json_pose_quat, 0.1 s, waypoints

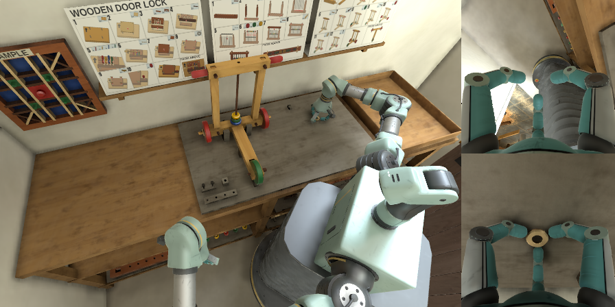R 296 -640 819, 0 0 -100, 95 31 0, 38, tips 0 -28 132, 23 14 132, -23 14 132. L 425 309 988, 0 1 -100, 71 -71 -1, 44, tips 0 30 133, 26 -15 133, -26 -15 133. Base. Camera 273 380 1780, 27 -49 -83, -86 -51 2
{"right": {"position": [0.296, -0.640, 0.819], "rotation": [0.002, 0.586, 0.810, 0.000], "gripper": 0.038, "thumb": [0.000, -0.028, 0.132], "index": [0.023, 0.014, 0.132], "middle": [-0.023, 0.014, 0.132]}, "left": {"position": [0.425, 0.309, 0.988], "rotation": [0.004, -0.924, -0.383, -0.001], "gripper": 0.044, "thumb": [0.000, 0.030, 0.133], "index": [0.026, -0.015, 0.133], "middle": [-0.026, -0.015, 0.133]}, "base": [0.000, 0.000, 0.000]}

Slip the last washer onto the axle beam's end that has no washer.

{"right": {"position": [0.295, -0.641, 0.815], "rotation": [0.001, 0.586, 0.810, 0.000], "gripper": 0.030, "thumb": [0.000, -0.025, 0.132], "index": [0.019, 0.011, 0.131], "middle": [-0.019, 0.011, 0.132]}, "left": {"position": [0.426, 0.309, 0.988], "rotation": [0.002, -0.923, -0.384, -0.003], "gripper": 0.045, "thumb": [0.000, 0.031, 0.133], "index": [0.027, -0.016, 0.133], "middle": [-0.027, -0.016, 0.133]}, "base": [0.000, 0.000, 0.001]}
